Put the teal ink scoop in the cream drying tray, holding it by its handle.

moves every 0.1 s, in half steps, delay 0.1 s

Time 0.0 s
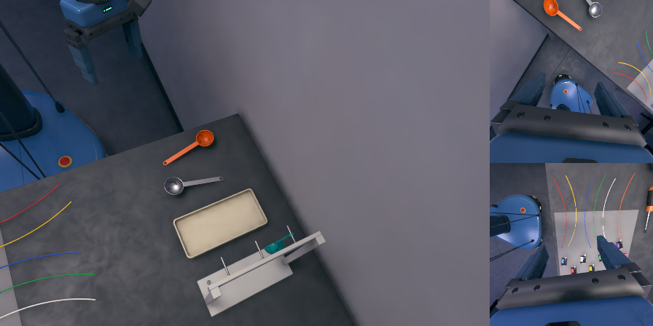C564 R391612283518598497557487419094e321583329 L457628355508597478440487421094e380592394

hold
B502501500
B507502500
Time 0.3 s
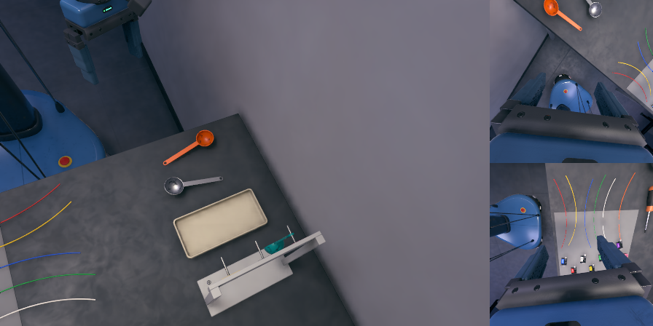C564 R391612283518598497557487419094e321583329 L457628355508597478440487421094e380592394

B514504500
B521506500
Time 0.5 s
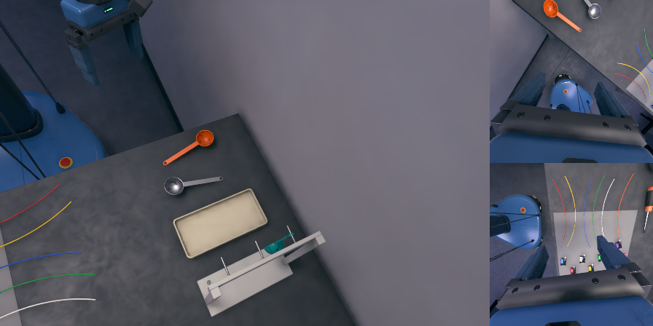C564 R392611282519598497557487419094e321583328 L458628354508597477440487421094e380592393

B527508500
B532509500
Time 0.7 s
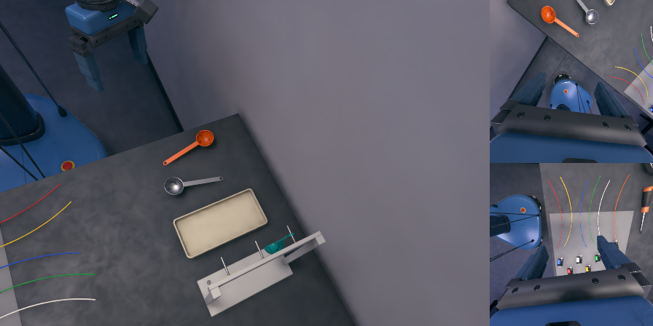C564 R395611278519598497557487419094e324583325 L461628350508597477440487421094e383592389

B534509500
B535509500
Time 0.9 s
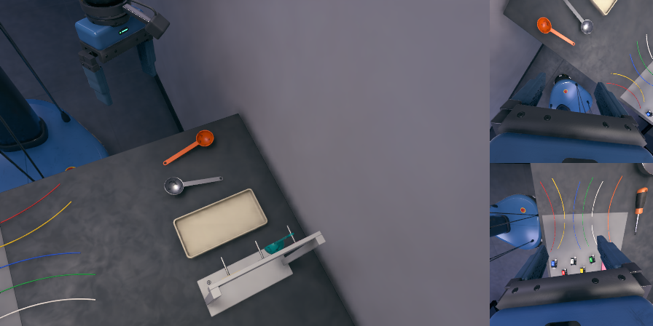C564 R400612271518598497557487419094e328583319 L466628343508597478440487421094e387592383

B534509500
B532509500
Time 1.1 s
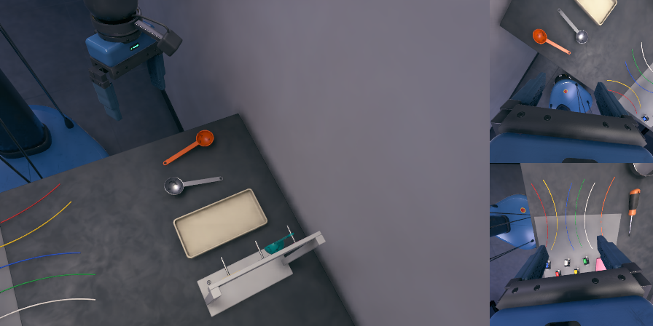C564 R405612264518598497557487419094e333583312 L471629336508597478440487421094e392592376

B528508500
B524507500
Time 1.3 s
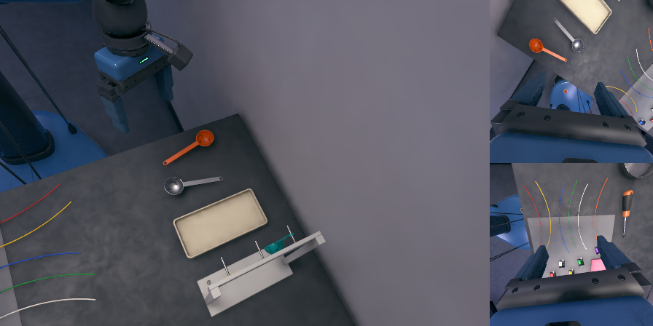C564 R409612258518598497557487419094e337583306 L475628330508597478440487421094e396592370

B518505500
B511503500
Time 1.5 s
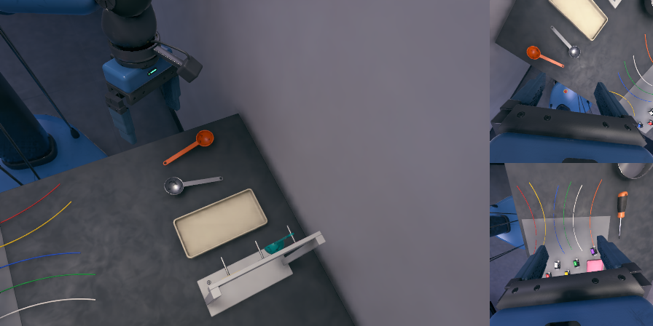C564 R412612254518598497557487419094e341583301 L478629326508597478440487421094e400592366

hold
hold
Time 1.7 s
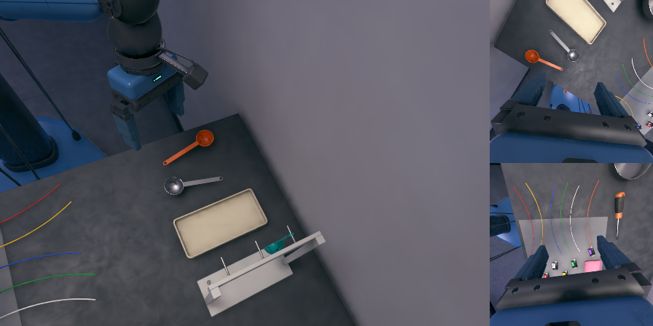C564 R413612252518598497557487419094e342583299 L480629324508597478440487421094e401592363

hold
hold
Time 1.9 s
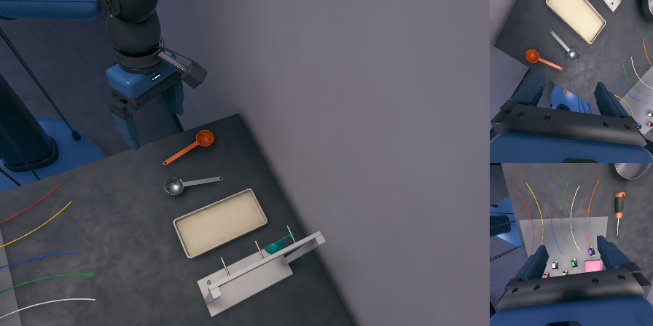C564 R413612253518598497557487419094e342583299 L479628325508597478440487421094e401592363

hold
R503502497
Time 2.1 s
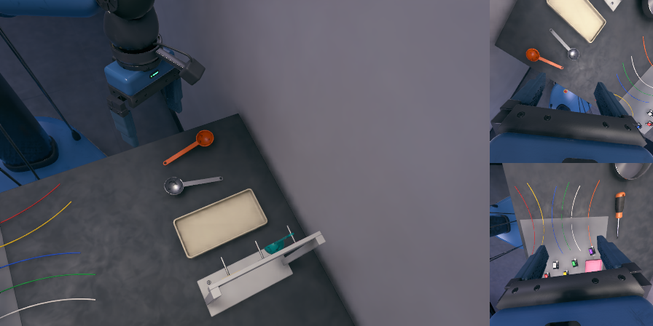C564 R412612253518598497557487419094e342583299 L479628325508597478440487421094e401592363

hold
hold
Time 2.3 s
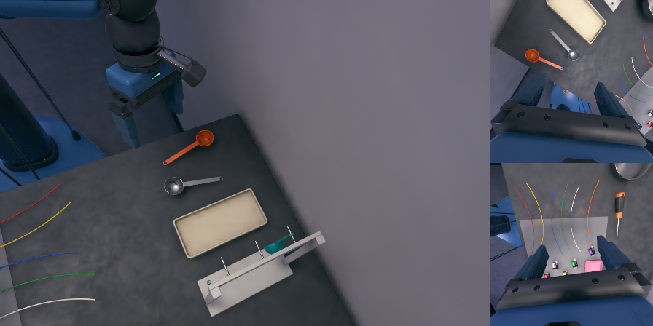C564 R413612253518598497557487419094e342583299 L479629325508597478440487421094e401592363

hold
hold
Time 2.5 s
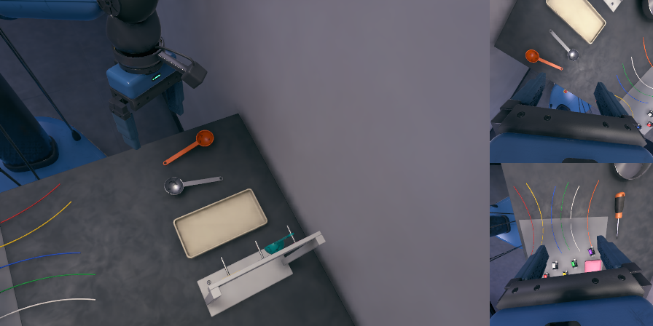C564 R413612253518598497557487419094e342583299 L479629325508597478440487421094e401592363

L517500493497502497460
L540500481493506494460
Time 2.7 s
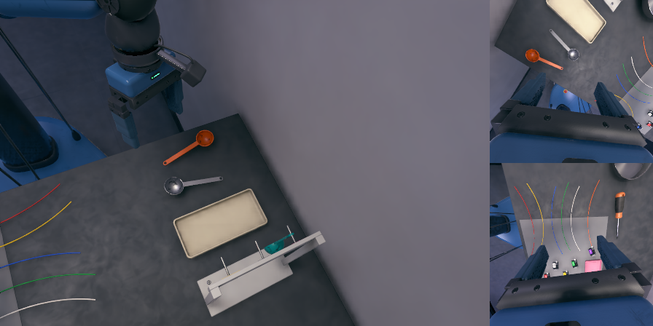C564 R413612253518598497557487419094e342583299 L479628325508597477439487422094e401592363

L564502468490510491460
L586502458484512487500
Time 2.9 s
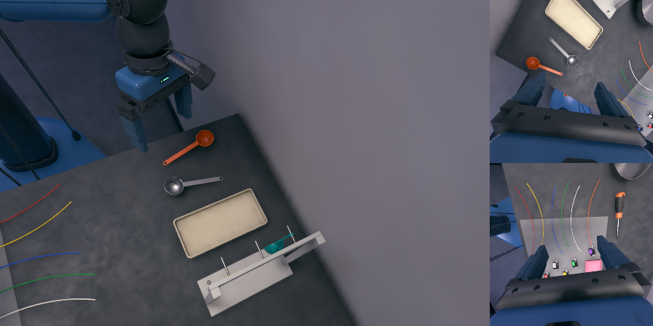C564 R412612253518598497557487419094e342583299 L485629322510596474437486424090e404592362

L596502454479514483460
L595502452480516480474
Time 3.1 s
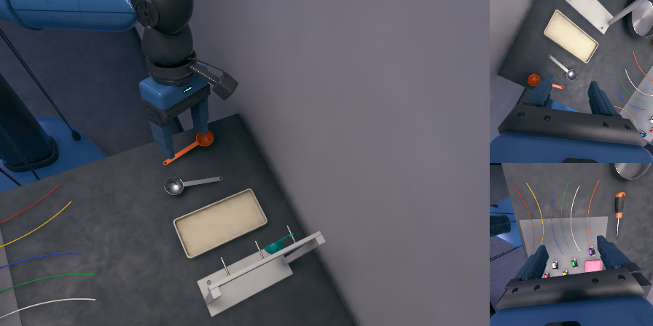C564 R413612253518598497557487419094e342583299 L495629317513593467432484428061e411592360

L591502449480516478500
L586502447477516477500
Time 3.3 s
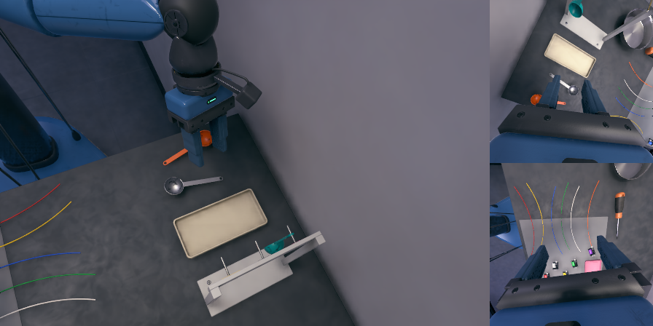C564 R413612253518598497557487419094e342583299 L505630311518590459427485434042e418592358

L580502448478516475500
L572504449478516475500
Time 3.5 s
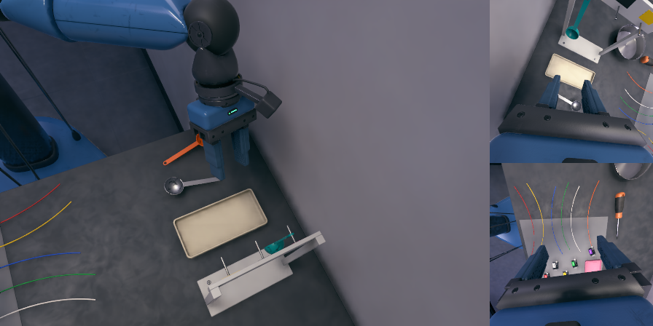C564 R413612253518598497557487419094e342583299 L515630306522584451421485440042e424591356

L562504451478514475500
L554504455480514474500
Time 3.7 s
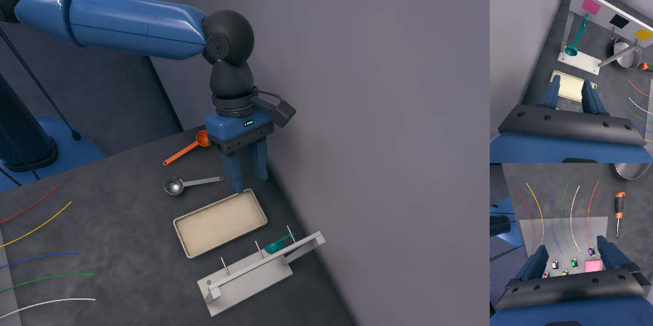C564 R413612253518598497557487419094e342583299 L522631300526578443417488446042e429591355

L543506458482512473500
L532506462483510475500
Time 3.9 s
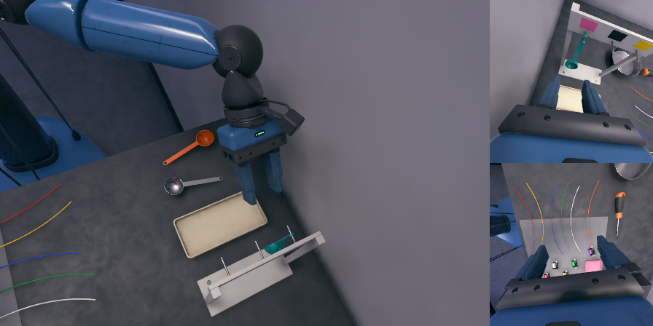C564 R413612253518598497557487419094e342583299 L528631295530571436413493451042e432590354

L519504472488508481500
L508502483493504488500
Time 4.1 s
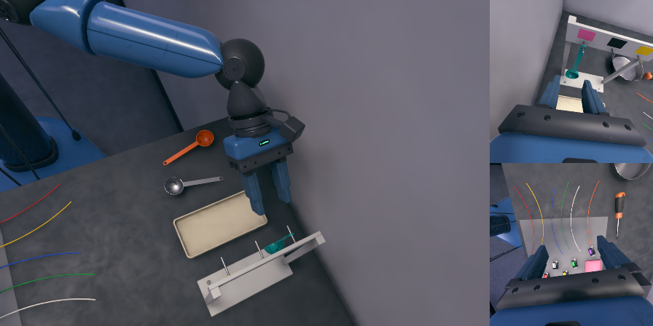C564 R413612253518598497557487419094e342583299 L531632291534564431411498454042e434589354

L503500492495502493500
hold
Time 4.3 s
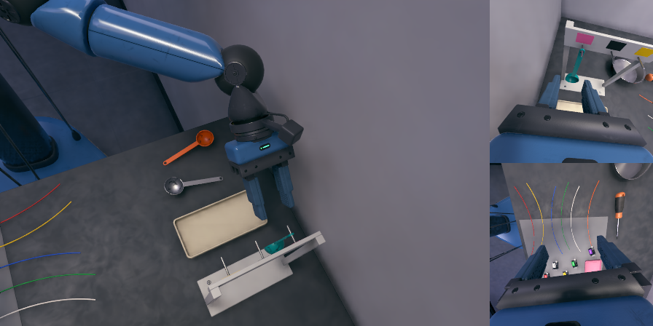C564 R413612253518598497557487419094e342583299 L532632290535561429410500456042e434589353

hold
L498500501
hold
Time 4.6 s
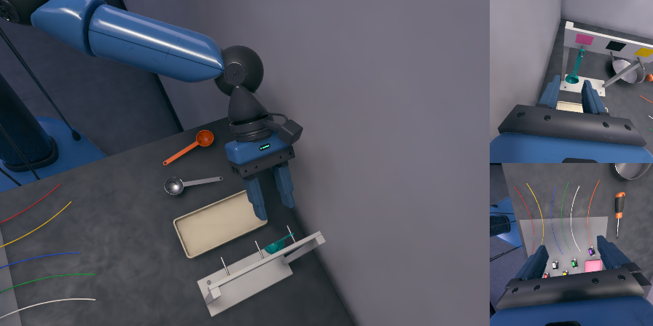C564 R413612253518598497557487419094e342583299 L532632290535561429410500456042e435589353

hold
L500504491
L502508480
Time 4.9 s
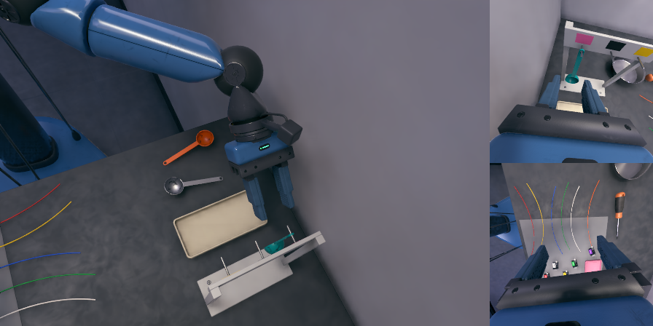C564 R413612253518598497557487419094e342583299 L532632290535561429410500456042e434589353

L507510471
L511510469
